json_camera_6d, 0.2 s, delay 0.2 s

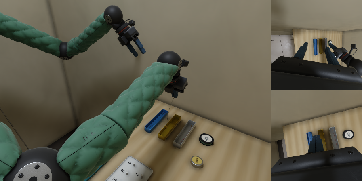R 180 19 760, 29 56 77, 80 30 -52, 1. L 18 -189 832, 58 74 32, 52 -4 -85, 60. Camera 566, 0 -87 -50
{"right": {"position": [0.180, 0.019, 0.760], "rotation": [0.527, -0.768, 0.365, 0.800, 0.304, -0.517], "gripper": 0.001}, "left": {"position": [0.018, -0.189, 0.832], "rotation": [0.620, -0.666, 0.414, 0.523, -0.042, -0.851], "gripper": 0.060}}

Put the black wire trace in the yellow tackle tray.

{"right": {"position": [0.179, 0.025, 0.764], "rotation": [0.527, -0.768, 0.365, 0.800, 0.304, -0.517], "gripper": 0.000}, "left": {"position": [0.018, -0.189, 0.832], "rotation": [0.620, -0.666, 0.414, 0.522, -0.043, -0.852], "gripper": 0.060}}
